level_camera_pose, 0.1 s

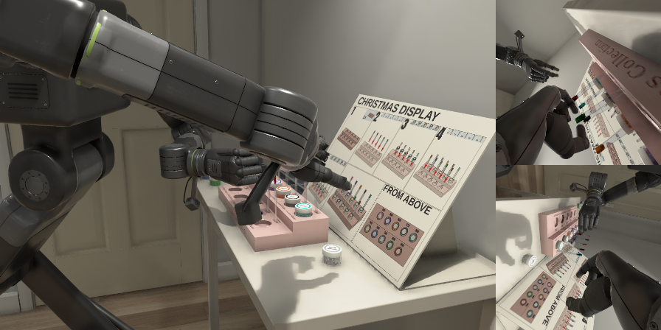R 126 190 611, 77 50 40, -47 0 88, 25, tips 15 19 125, 15 75 126, 6 43 74, -10 40 66, -21 39 59. L 51 240 848, 97 -6 23, -23 0 97, 12, tips 18 -28 106, 17 -66 108, 6 -44 70, -10 -41 62, -22 -40 56. Base. Camera 367, 0 26 96, 100 0 0
R532547403577550540453500588025t500500500i500500500m500500500r500500500l500500500 L513560462597494523477500597012t500500500i500500500m500500500r500500500l500500500 B500500500

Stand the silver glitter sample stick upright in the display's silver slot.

R532547403577550540453500588026 L512560462597494523477501597012i500499500m499500502r500500502l501501503
